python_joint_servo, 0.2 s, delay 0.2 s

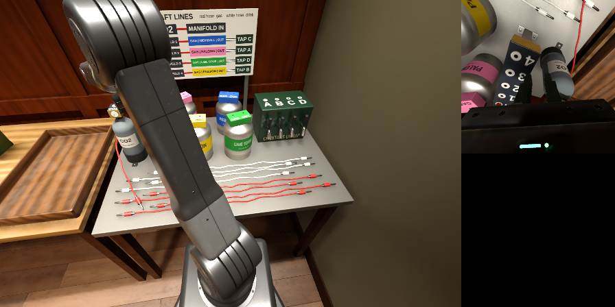R joints -40 35 71 -2 60 4, 560 322 251, 20 13 -97, -59 81 -1, 21. Torso joints 403. Base. Head -2 45. Camera -88 -2 697, 71 -3 -71, -4 -100 0
arm.servo_j([-0.691, 0.606, 1.247, -0.029, 1.047, 0.076])
arm.gripper.move(0.021)
torso.move(0.403)
base.move(0.000, 0.000, 0.000)
head.move(-0.043, 0.786)

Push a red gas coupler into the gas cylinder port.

arm.servo_j([-0.802, 0.711, 1.182, -0.002, 1.298, 0.167])
